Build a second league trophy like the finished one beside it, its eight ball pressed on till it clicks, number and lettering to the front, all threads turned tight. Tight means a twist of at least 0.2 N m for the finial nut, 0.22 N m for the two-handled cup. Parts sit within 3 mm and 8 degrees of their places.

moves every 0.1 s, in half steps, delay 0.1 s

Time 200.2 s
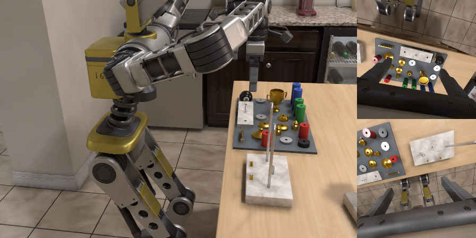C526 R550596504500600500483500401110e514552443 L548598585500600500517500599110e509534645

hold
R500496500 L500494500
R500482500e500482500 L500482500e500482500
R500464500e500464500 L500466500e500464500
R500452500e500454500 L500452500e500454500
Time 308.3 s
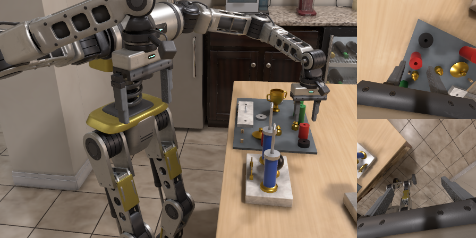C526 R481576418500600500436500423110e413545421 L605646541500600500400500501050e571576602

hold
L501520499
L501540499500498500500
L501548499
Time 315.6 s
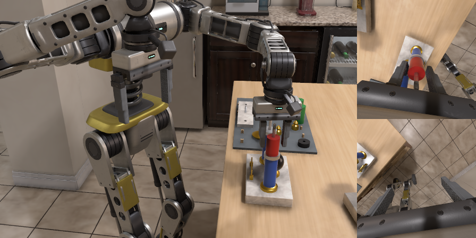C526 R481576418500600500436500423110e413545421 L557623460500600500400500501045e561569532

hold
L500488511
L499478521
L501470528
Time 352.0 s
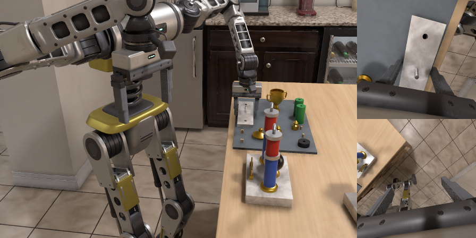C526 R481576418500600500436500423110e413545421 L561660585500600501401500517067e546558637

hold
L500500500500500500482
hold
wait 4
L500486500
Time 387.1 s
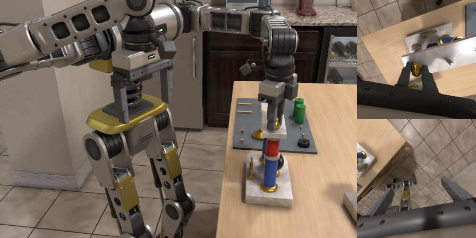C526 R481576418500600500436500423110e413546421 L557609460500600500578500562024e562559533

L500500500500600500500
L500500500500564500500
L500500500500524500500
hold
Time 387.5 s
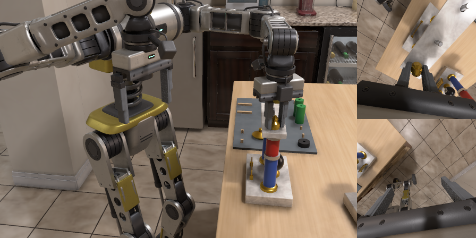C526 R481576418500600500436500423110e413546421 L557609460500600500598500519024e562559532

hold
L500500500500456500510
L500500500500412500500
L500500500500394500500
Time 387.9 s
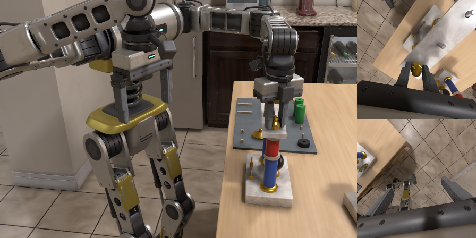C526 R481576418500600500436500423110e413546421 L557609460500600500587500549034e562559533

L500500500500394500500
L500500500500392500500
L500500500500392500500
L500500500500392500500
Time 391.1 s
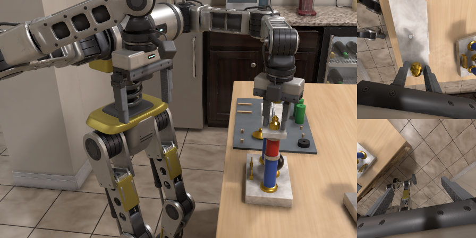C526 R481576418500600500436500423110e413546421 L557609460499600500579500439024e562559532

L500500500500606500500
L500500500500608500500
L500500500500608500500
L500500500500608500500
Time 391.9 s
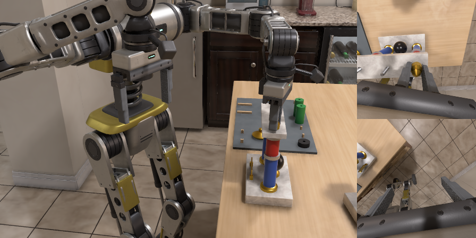C526 R481576418500600500436500423110e413546421 L557609460500600501438501421024e562558532

L501500501500608500500
L501500501500608500500
L501500501500606500500
L501500501500606500500
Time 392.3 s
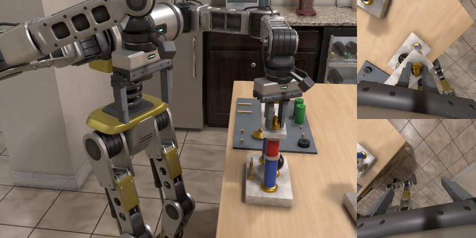C526 R481576418500600500436500423110e413546421 L557609460500600501401500489024e562558532

L501500501500608500500
L501500501500608500500
L501500501500608500500
L501500501500608500500
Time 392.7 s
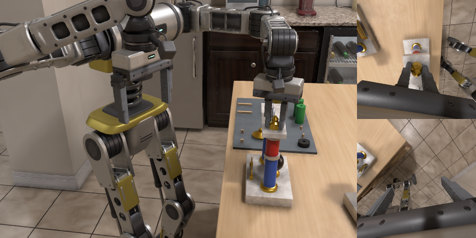C526 R481576418500600500436500423110e413546421 L557609460500600500422500563024e562558532

L500500500500606500500
L500500500500606500500
L500500500500608500500
L500500500500608500500
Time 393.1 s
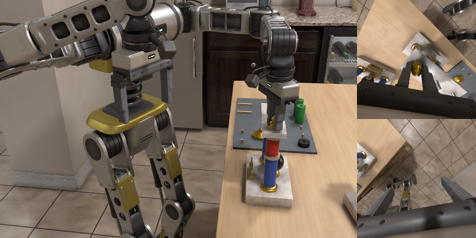C526 R481576418500600500436500423110e413546421 L557609460500600500490500600024e562558532

L501500501500608500500
L500500500500608500500
L500500500500608500500
L500500500500608500500
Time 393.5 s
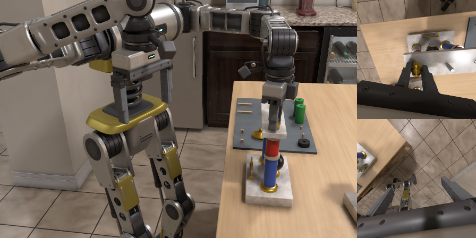C526 R481576418500600500436500423110e413546421 L557609460500600500564500577024e562558532

L500500500500608500500
L500500500500600500500
L500500500500562500500
L500500500500524500500
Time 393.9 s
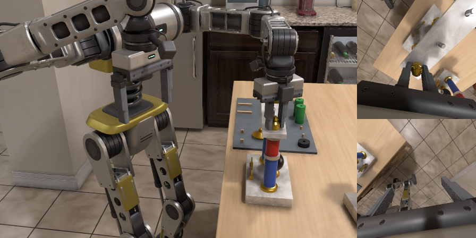C526 R481576418500600500436500423110e413546421 L557609460500600500598500521024e562558532

hold
hold
L500500500500456500511
L500500500500412500500
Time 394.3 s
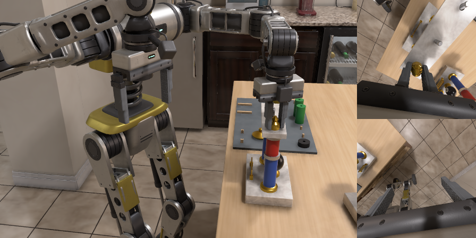C526 R481576418500600500436500423110e413546421 L557609460500600500595500531035e562558532

L500500500500394500500
L500500500500392500500
L500500500500392500500
L500500500500392500500
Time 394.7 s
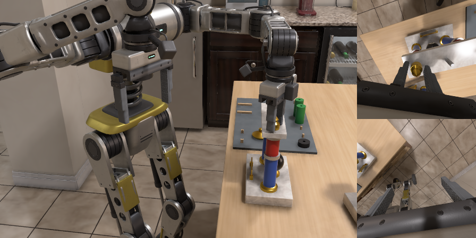C526 R481576418500600500436500423110e413546421 L557609460500600500545500589035e562558532

L500500500500392500500
L500500500500392500500
L500500500500394500500
L500500500500394500500
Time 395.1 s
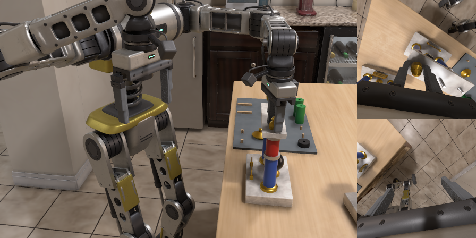C526 R481576418500600500436500423110e413546421 L557609460500600500468500595035e562558532

L500500500500392500500
L501500501500392500500
L501500501500392500500
L500500500500392500500
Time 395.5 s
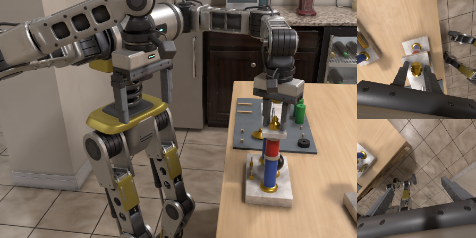C526 R481576418500600500436500423110e413546421 L557609460500600500410500544035e562558532

L500500500500392500500
L500500500500394500500
L500500500500394500500
L500500500500392500500
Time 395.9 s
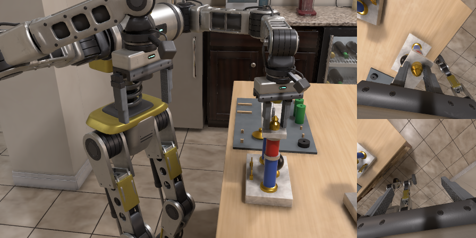C526 R481576418500600500436500423110e413546421 L557609460500600501406500467035e562558532

L500500500500392500500
L500500500500392500500
L500500500500392500500
L500500500500392500500
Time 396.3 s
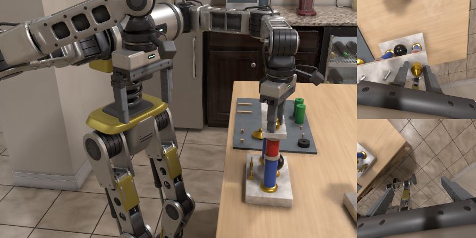C526 R481576418500600500436500423110e413546421 L557609460500600500458500409035e562558532

L500500500500394500500
L500500500500394500500e501508499
L500500500500392500500
L499502501501392501500
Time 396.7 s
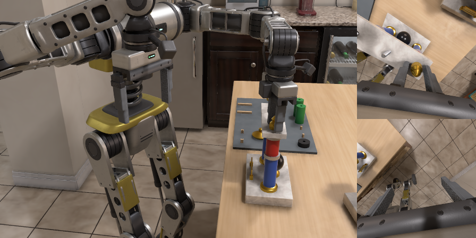C526 R481576418500600500436500423110e413545421 L557609460500600500535500406035e562559532

L500502500501392501500
L500500500500400500500
L499498499501436499500
hold
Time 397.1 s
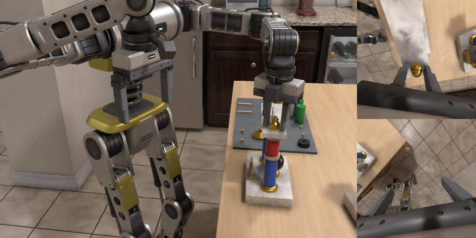C526 R481576418500600500436500423110e413545421 L557609461500600500585500448035e562560532

L500500500
hold
hold
hold
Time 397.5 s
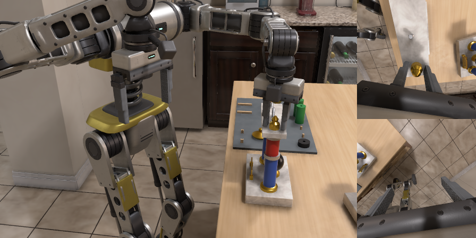C526 R481576418500600500436500423110e413545421 L557609461500600500586500449035e562560532

L500500500500544500480
L500500500499588501500
L500500500500606500500
L500500500500608500500
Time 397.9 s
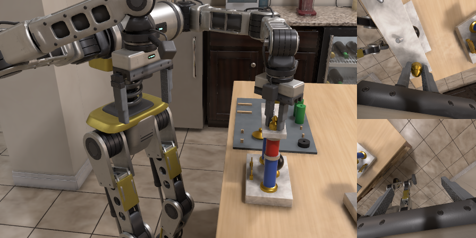C526 R481576418500600500436500423110e413545421 L557609460500600500550500414024e562560532

L500500500500608500500
L500500500500608500500
L499500501500608500500
L499500501500608500500
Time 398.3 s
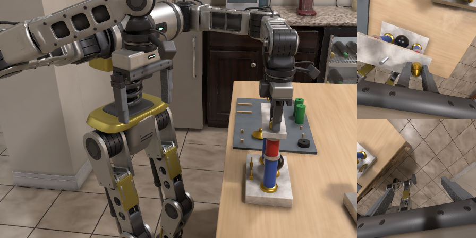C526 R481576418500600500436500423110e413545421 L557609460500600500473500404024e562559532

L499500501500608500500
L499500501500608500500
L499500501500608500500
L500500503500608500500
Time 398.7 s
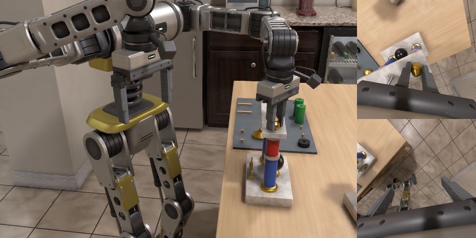C526 R481576418500600500436500423110e413545421 L557609460500600500412500452024e562559532

L500500503500608500500
L500500503500608500500
L500500503500608500500
L500500503500608500500
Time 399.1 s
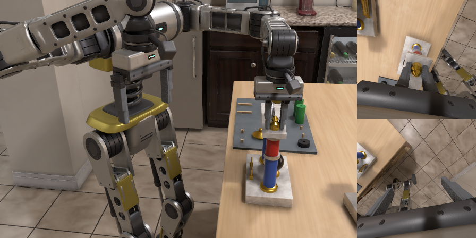C526 R481576418500600500436500423110e413545421 L557609460500600500404500529024e562559532

L501500501500608500500
L501500501501608499500
L501500501501608499500
L501500501500608500500
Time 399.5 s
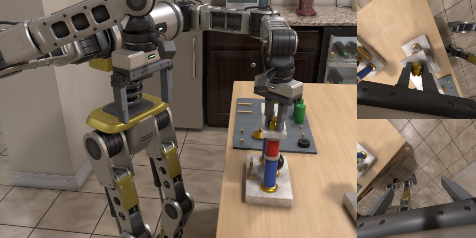C526 R481576418500600500436500423110e413545421 L557610460500600500454500589024e562559532

L501500501500608500500
L501500501500600500500
L501500501500564500500
L503500500500524500500
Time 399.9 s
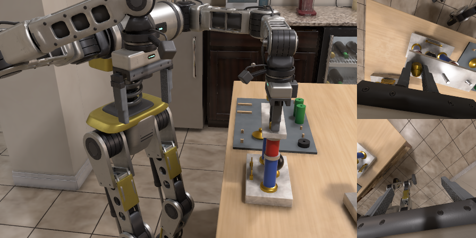C526 R481576418500600500436500423110e413545421 L557610460500600500518500598024e562558532

hold
hold
L503500500500526500500
L503500500500546500500
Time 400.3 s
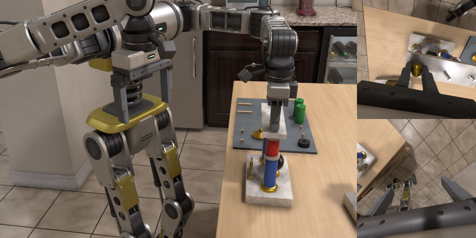C526 R481576418500600500436500423110e413545421 L557610460500600500527500596024e562559532

L503500500500536500500
hold
hold
hold
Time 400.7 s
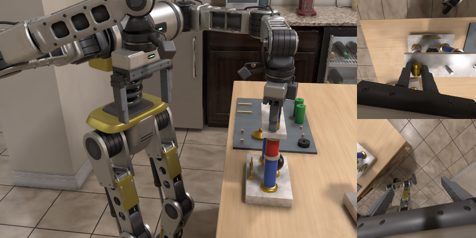C526 R481576418500600500436500423110e413545421 L557610460500600500541500591024e562558532

L503500500499526499500
L503500500499548499500
L503500500500538500500
hold
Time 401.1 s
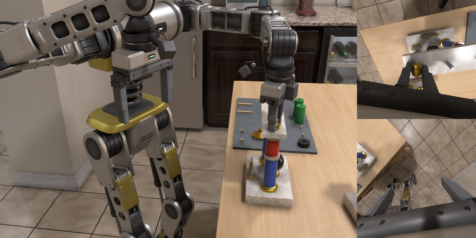C526 R481576418500600500436500423110e413545421 L557610460500600500559500581024e562558532

hold
hold
L500500500499528499500
L500500500499548499500
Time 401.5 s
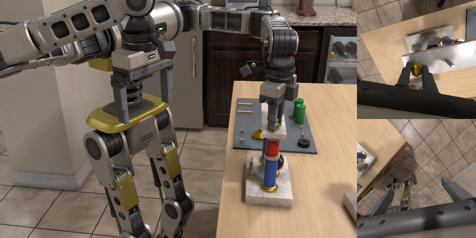C526 R481576418500600500436500423110e413545421 L557610460500600500565500576025e562558532

L500500500500538500500
hold
hold
hold
